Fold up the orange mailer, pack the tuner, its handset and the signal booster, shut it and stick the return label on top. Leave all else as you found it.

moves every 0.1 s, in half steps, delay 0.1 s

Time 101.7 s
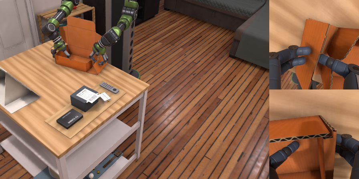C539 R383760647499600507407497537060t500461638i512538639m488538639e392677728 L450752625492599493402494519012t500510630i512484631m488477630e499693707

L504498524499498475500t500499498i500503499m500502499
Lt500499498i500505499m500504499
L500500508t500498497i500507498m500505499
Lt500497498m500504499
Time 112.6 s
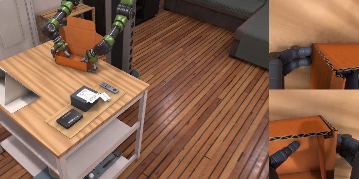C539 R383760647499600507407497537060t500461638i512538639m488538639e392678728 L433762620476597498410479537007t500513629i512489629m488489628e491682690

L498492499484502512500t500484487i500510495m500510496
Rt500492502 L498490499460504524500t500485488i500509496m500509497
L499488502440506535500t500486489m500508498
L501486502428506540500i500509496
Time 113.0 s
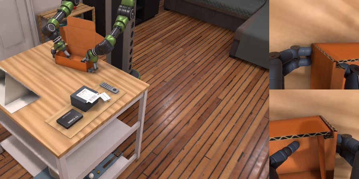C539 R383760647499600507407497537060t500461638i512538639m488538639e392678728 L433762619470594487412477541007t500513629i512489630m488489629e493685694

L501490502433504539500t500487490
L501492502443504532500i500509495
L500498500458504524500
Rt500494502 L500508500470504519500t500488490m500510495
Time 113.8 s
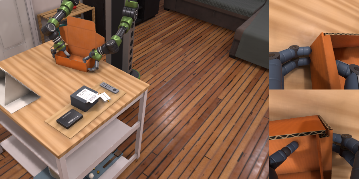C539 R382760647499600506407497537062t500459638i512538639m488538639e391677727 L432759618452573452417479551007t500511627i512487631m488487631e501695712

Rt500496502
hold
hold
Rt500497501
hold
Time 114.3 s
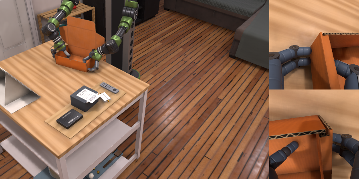C539 R382760647499600506407497538062t500459638i512538639m488538639e391677727 L432760618452573451417481553007t500512628i512487630m488488630e501695712

hold
Rt500498502 L504526507
L504518509494504513500t500492495i500509496m500508496
L504510507501504511500t500493496i500508497
Rt500498502 L502504507509504505500i500507497m500507497
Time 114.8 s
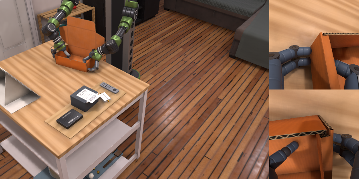C539 R383760647499600506407497537062t500460638i512538639m488538639e392677727 L432760618452573451417480552007t500512628i512487630m488488630e501695712

L502500507527504491500t500494496
L500498506550502477500
L498498506563496460500m500506497
L496500505564490443500i500505498
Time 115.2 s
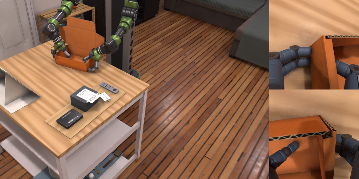C539 R383760647499600507407497537060t500461638i512538639m488538639e392678727 L432760619456582462416477548007t500512628i512488629m488488630e500693709

L496500505553488436500
L497500503541490437500
L497498503525494455500t500495497
Rt500496502 Lt500496498
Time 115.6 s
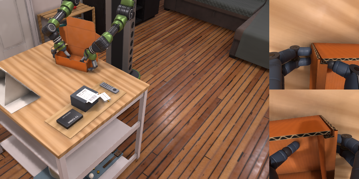C539 R383760646499600507407497537060t500461638i512538639m488538639e392678727 L433760620488599490408492538006t500511627i512488629m488488630e490685695

Rt500496502
hold
Lt500496498i500505499m500506497
Rt500495502
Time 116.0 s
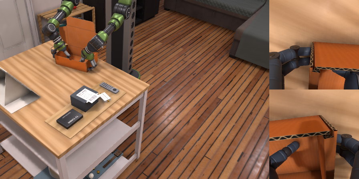C539 R383760647499600507407497537060t500461638i512538639m488538639e392678728 L433760620498600495407500536005t500511627i512488629m488488630e487682691

L500500500m500507497
hold
Lm500507496
L498500501
L500500500
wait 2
Rt500496503
Lt500497498i500503499m500504497
Lt500499500i500501500m500501500
L499500502t500501500i500499500m500499500
Lt500502500i500498500m500498500
Lt500503500i500496500m500497500
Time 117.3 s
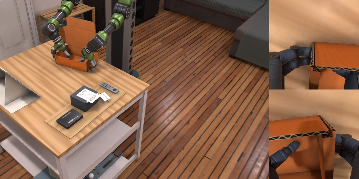C539 R383760647499600507407497537060t500461638i512538639m488538639e392678728 L433760620498600495407500536007t500512628i512488630m488488631e487681691

Lt500505500i500495500m500495500
Rt500495502 Lt500515501i500487501m500486500
Lt500513501m500488499
hold
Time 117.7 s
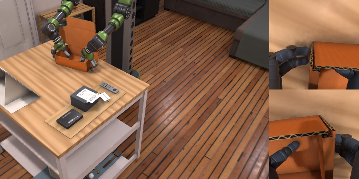C539 R383760647499600507407497537060t500461638i512538639m488538639e392678728 L433760620498600495407500536024t500521628i512480630m488480631e487682691

Lt500504501m500496500
Rt500496501
L498498499
R500518506 L498492499
R500506506 L500482500
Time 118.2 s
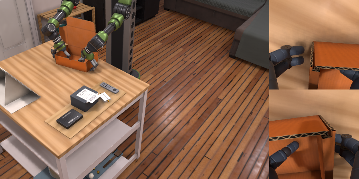C539 R383760647499600507407497537061t500460638i512538639m488538639e392678728 L433760620498600495407500536037t500528630i512474631m488474631e487682691

R499490504t500496502 L500470500
R498462499 L500450500
R497430495 L500426500
R498396491t500502500 L501402504
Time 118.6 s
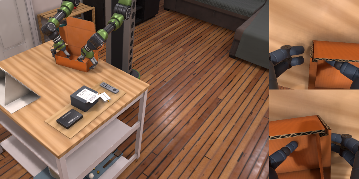C539 R382757646498600508407495537064t500457639i512538639m488538639e392679729 L433755619498600495407500536037t500528630i512474631m488474631e488683692

R496380491t500504499 L503392505
R496382491 L501404504
R496400493t500502499 L499426502
R497436495 L499456502
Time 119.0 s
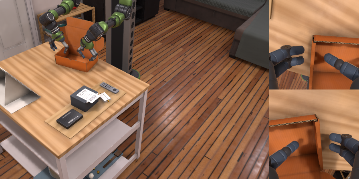C539 R382738644497600508407494537061t500460639i512538639m488538639e393679730 L433738620498600495407500536037t500528630i512474631m488474631e489684694

R499468498
hold
hold
hold
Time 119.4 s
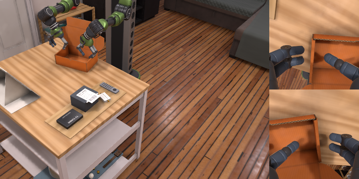C539 R381733644497600509408494537061t500460638i512538639m488538639e393679729 L433734620498600495407500536037t500528630i512474631m488474631e488684694

hold
hold
hold
L503500503
R499498504
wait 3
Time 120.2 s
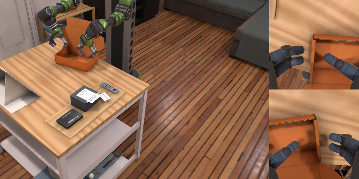C539 R381733644497600509407494537061t500460638i512538639m488538639e392679729 L433734620498600495407500536037t500528630i512474631m488474631e489684694

R501500502
Lt500502503i500498503m500498503
Lt500514512i500487511m500487511
Lt500531516i500469516m500469516
Lt500541513i500461513m500461513
Li500466506m500466506
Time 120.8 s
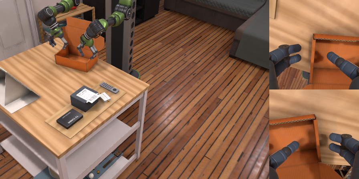C539 R381733644497600509407494537061t500460638i512538639m488538639e393679729 L433735620498600495407500536062t500540640i512461641m488461641e489684694

Lt500517501
Lt500508499i500491499m500491499
hold
Lt500503499
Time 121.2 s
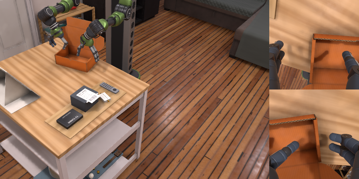C539 R381733644497600509407494537061t500460638i512538639m488538639e393679729 L433735620498600495407500536126t500572646i512427647m488427647e489684694

Rt500498501i500502501m500503501
Rt500489506i500511506m500510506
Rt500476508i500521508m500520508
Rt500469506i500529506m500527507
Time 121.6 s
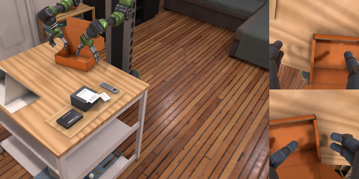C539 R381733644497600509407494537073t500454642i512544643m488544642e393679729 L433735620498600495407500536126t500575645i512426647m488426647e489684694

Rt500478503i500525502m500525503
Rt500488500
Rt500494499m500508499
Ri500502500
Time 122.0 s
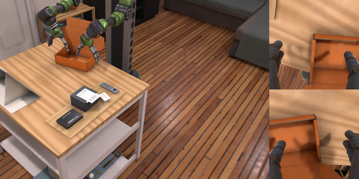C539 R381733644497600509407494537126t500428646i512573647m488572647e393679729 L433735620498600495407500536126t500575645i512426647m488426647e489684694

Rt500499499i500499500m500500499
R500470500t500510500i500490500m500491500 L504468514500496506500
R502426494501500498500t500512500i500488500m500488500 L512420530504486516500
R500384492t500510500i500492500m500492500 L523378550506482524500
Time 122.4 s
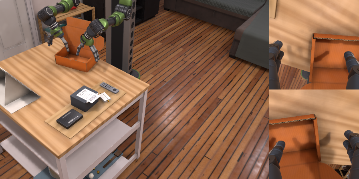C539 R381731644497600509407494537121t500430646i512568647m488568647e393679729 L433732621497600495406498535126t500575645i512426647m488426647e489684695

R501364496t500503501i500498501m500497501 L533362567505480528500
R501360502t500502500i500498500m500498500 L537362581505484526500
R502360509t500504500i500496500m500497500 L541368591506486524500
R501388513499500502500t500510501i500492501m500492501 L543376599507490521500
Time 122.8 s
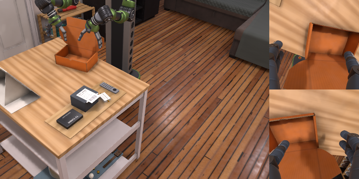C539 R381709643497600508407494537108t500437646i512562647m488562647e391676725 L438710631482598497405483525126t500575645i512426647m488426647e495690702

R500432508t500501499i500499499m500500499 L547384607505494518500
Rt500502500i500498500m500498500 L550396616504496516500
Rt500496499i500503499m500503499 L557410624503498513500
L559436629500498508500
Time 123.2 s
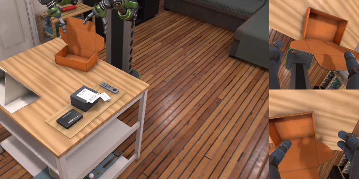C539 R381698644497600508408494538100t500441646i512558647m488558647e391673723 L446691649471596497406472520126t500575645i512426647m488426647e500694711

L560464627
Ri500501500 L557514607497502495500
Rt500499500 L553570577497504487500
L549618549498506479500
